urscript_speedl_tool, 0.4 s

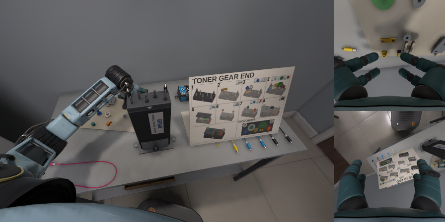R 319 104 163, 0 100 0, -97 0 25, 112, tips 19 -66 131, 19 66 131, -19 66 131, -19 -66 131. L -158 534 494, 7 91 41, -99 1 14, 38, tips 19 27 112, 19 -27 112, -19 -27 112, -19 27 112. Base. Camera 598, 0 80 61, 100 0 0

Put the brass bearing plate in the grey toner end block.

speedl(in_tool([0.002, 0.000, -0.001, 0.00, 0.00, 0.00]), a=5) # right
rq_move(0) # right
set_thumb([0.000, 0.000, 0.000]) # right
set_index([0.000, 0.000, 0.000]) # right
set_middle([0.000, 0.000, 0.000]) # right
set_ring([0.000, 0.000, 0.000]) # right
speedl(in_tool([0.008, -0.006, 0.042, -0.03, -0.02, -0.03]), a=5) # left
rq_move(168) # left
set_thumb([0.000, 0.000, 0.000]) # left
set_index([0.000, 0.000, 0.000]) # left
set_middle([0.000, 0.000, 0.000]) # left
set_ring([0.000, 0.000, 0.000]) # left
set_base([0.000, 0.000, 0.000])
